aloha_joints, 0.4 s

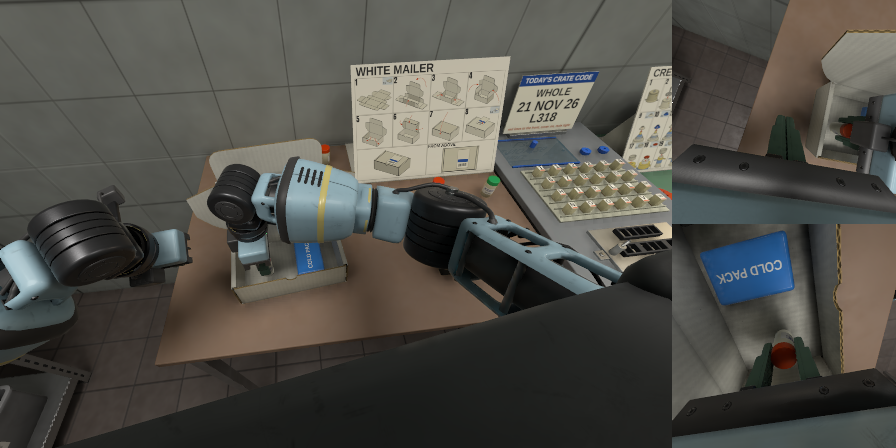R joints 84 1 -78 73 62 -93 -20, 486 50 848, 0 0 -100, -100 3 0, 28. L joints 71 44 -60 124 45 -94 -116, 477 191 933, 44 -2 -90, -2 -100 2, 0. Torso joints 459. Base. Head -15 52. Camera 154 -20 1368, 60 -16 -79, -26 -97 0
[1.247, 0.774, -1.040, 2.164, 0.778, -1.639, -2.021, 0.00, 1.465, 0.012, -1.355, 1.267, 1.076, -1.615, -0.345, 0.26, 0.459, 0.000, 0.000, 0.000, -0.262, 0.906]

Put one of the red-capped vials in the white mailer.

[1.246, 0.775, -1.040, 2.163, 0.778, -1.638, -2.021, 0.05, 1.454, 0.015, -1.361, 1.262, 1.067, -1.602, -0.350, 0.18, 0.459, 0.000, 0.000, 0.000, -0.261, 0.906]
